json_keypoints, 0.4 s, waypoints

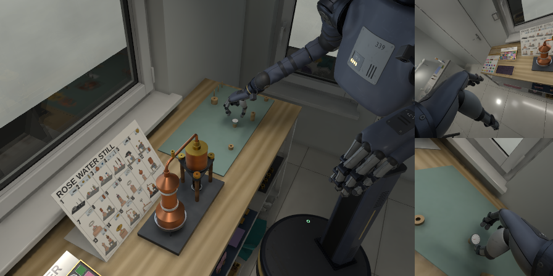R 248 -519 89, 0 1 -100, 79 -61 0, 45, tips 15 17 124, 23 77 125, 6 76 125, -10 40 66, -21 39 60. L 410 350 639, 0 0 -100, -100 0 0, 96, tips 15 12 123, 21 -106 124, 4 -106 125, -13 -107 122, -28 -104 102. Base. Camera 810 645 1077, -26 -70 -66, -94 33 2
{"right": {"points": [247.3, -519.8, 209.4, 222.2, -499.3, 89.4, 273.4, -538.9, 89.4], "thumb": [14.6, 16.8, 124.3], "index": [23.4, 76.6, 125.3], "middle": [6.4, 76.4, 125.3], "ring": [-10.0, 40.4, 65.9], "little": [-21.2, 38.6, 59.9]}, "left": {"points": [410.1, 350.7, 758.9, 351.8, 350.2, 639.0, 467.8, 350.6, 638.7], "thumb": [15.0, 12.0, 123.1], "index": [21.1, -105.7, 124.2], "middle": [4.0, -106.2, 125.3], "ring": [-12.5, -106.9, 121.5], "little": [-28.1, -104.4, 102.2]}, "base": [0.0, 0.0, 0.000]}

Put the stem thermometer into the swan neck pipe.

{"right": {"points": [243.1, -523.0, 205.8, 218.1, -502.7, 85.8, 269.2, -542.3, 85.8], "thumb": [14.7, 16.9, 124.3], "middle": [6.4, 76.7, 125.2], "ring": [-10.1, 40.5, 65.8], "little": [-20.9, 38.6, 60.0]}, "left": {"points": [410.5, 351.0, 758.6, 352.2, 350.5, 638.8, 468.2, 350.9, 638.5]}, "base": [0.0, -0.2, 0.000]}
